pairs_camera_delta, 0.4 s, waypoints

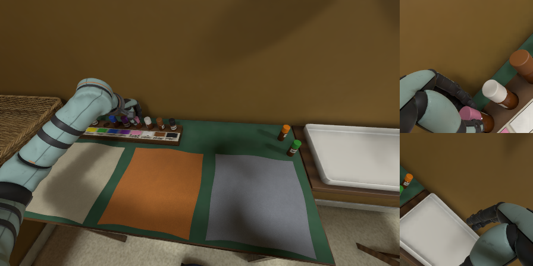R 429 26 228, 5 65 75, 19 -75 63, 81, tips 13 -10 103, 18 89 104, 3 90 105. L -232 -49 593, 2 64 77, -13 77 -63, 14, tips 12 -25 104, 18 -50 105, 4 -53 105. Base. Head 12 34. Camera 469, -5 -65 -76

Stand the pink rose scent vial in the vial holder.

R: position x=+0 y=+0 z=+0 | L: position x=+0 y=+0 z=+1 grip=+6 thumb thumb_x=+0 thumb_y=+4 thumb_z=+0 index index_x=+0 index_y=-4 index_z=+0 middle middle_x=+0 middle_y=-4 middle_z=+0 | base forward=+0 left=+0 turn_left=+0.0
